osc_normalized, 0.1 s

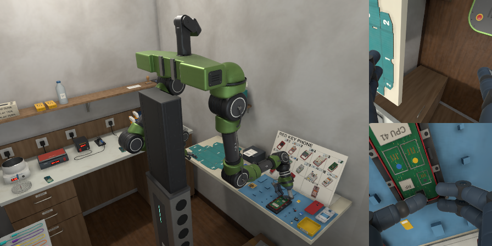R 464 -271 926, 2 8 -100, 19 98 8, 11, tips 0 -13 127, 12 15 131, -12 15 131. L 159 232 1010, 45 6 -89, -88 -13 -45, 126, tips 0 75 145, 12 -74 147, -12 -74 147. Base. Camera -588 -930 1931, 49 77 -41, 83 -56 -6

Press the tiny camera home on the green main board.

[0.000, 0.000, 0.000, 0.000, 0.000, 0.000, 0.73, 0.000, -0.006, 0.007, 0.000, 0.000, 0.000, 0.000, 0.000, 0.000, 0.000, 0.000, 0.000, 0.000, 0.000, 0.000, -1.00, 0.000, 0.000, 0.000, 0.000, 0.000, 0.000, 0.000, 0.000, 0.000, 0.000, 0.000, 0.000]
